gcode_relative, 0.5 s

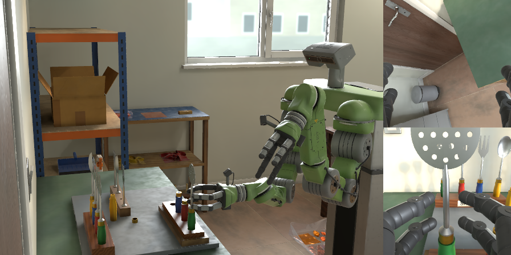R 655 164 162, 100 2 0, 2 -100 2, 28, tips 18 -22 147, 18 22 147, -18 22 147, -18 -22 146. L 543 469 352, 66 33 -68, -29 -72 -63, 126, tips 18 74 147, 18 -74 147, -18 -74 147, -18 74 147. Base. Camera 1104 1589 745, -29 -93 -22, -96 29 1

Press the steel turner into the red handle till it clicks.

T1 G91 G1 X-20.6 Y-56.0 Z6.7 A0.3 B-0.1 C2.4 S21.0
T1 M100 (thumb) 0.1 4.1 -1.0
T1 M100 (index) 0.0 -6.1 -2.0
T1 M100 (middle) 0.0 -5.1 -1.9
T1 M100 (ring) 0.0 5.8 -0.9
T2 G91 G1 X-0.3 Y0.1 Z0.1
